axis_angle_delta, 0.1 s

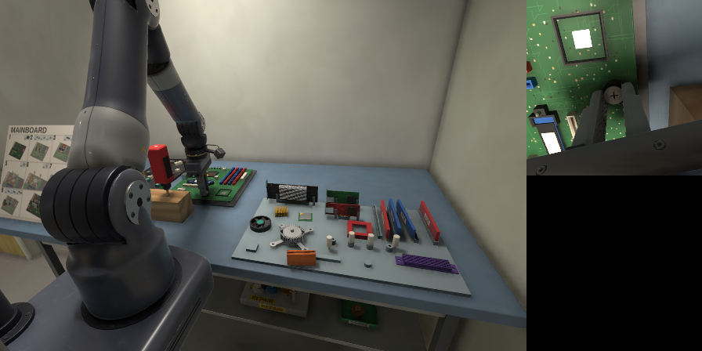R 472 85 40, 1 0 -100, -98 -20 -1, 19. Base. Camera -183 -334 424, 86 28 -42, 27 -96 -7

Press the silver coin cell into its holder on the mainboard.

position: 0.0 0.0 -0.3; gripper: 0.0
base: 0.0 0.0 0.0
